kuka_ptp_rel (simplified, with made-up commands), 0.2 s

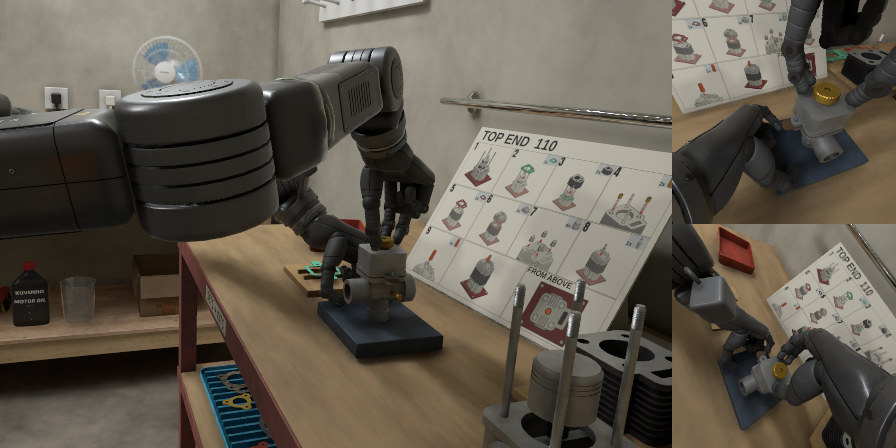R joints 109 17 -84 76 -91 64 -167, 602 38 137, 0 0 -100, 66 75 0, 35, tips 13 22 124, 24 72 125, 6 72 125, -10 41 60, -22 40 53. L joints 93 45 -88 106 51 -49 97, 593 83 30, 10 -57 -81, -98 -17 0, 39, tips 15 -10 115, 15 -85 116, 6 -44 74, -10 -40 67, -21 -39 59. Torso joints 173. Base. Camera 390 -718 329, 19 96 -22, 98 -18 6

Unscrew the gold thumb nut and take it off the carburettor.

R: PTP_REL {A1 0.08, A2 0.00, A3 -0.15, A4 0.16, A5 -0.30, A6 -0.01, A7 0.73}
R: GRIP(39.5)
R: SET_thumb({thumb_x 0.7, thumb_y -2.4, thumb_z 1.0})
R: SET_index({index_x 0.2, index_y 3.4, index_z 0.0})
R: SET_middle({middle_x 0.0, middle_y 2.2, middle_z 0.0})
R: SET_little({little_x 0.4, little_y -2.0, little_z 3.6})
L: GRIP(41.6)
